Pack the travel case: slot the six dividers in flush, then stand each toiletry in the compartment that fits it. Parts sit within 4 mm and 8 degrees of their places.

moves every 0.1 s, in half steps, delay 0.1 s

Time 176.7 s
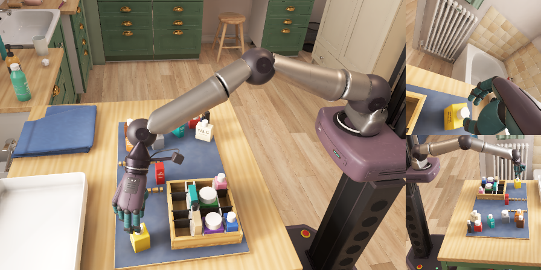C539 R470689390500600500482500402031t515524624i524570626m506570625r490540566l479539560e544604455

R502500502
R502510502
R502522502
R504532503
R502534502
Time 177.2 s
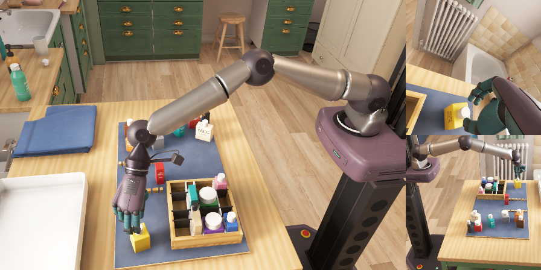C539 R469690390500600500482500402031t515524624i524570626m506570625r490540566l479539560e544605455

R502528502
R502520502t500506500i500493500m500494500
Rt500512500i500488500m500488500
R504504501t500509500i500491500m500491500
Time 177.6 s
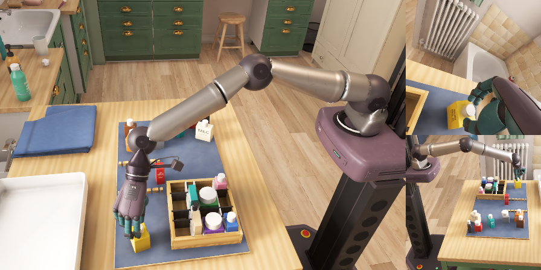C539 R469695390500600500482500402026t515526624i524567626m506567625r490540566l479539560e543608455

R504502501t501504499i500497499m500499499l500500499
Rt502511496i499496497m500499497r500500497l500500498
Rt502517494i498493497m499495497l501500497
Rm499494497r500500497
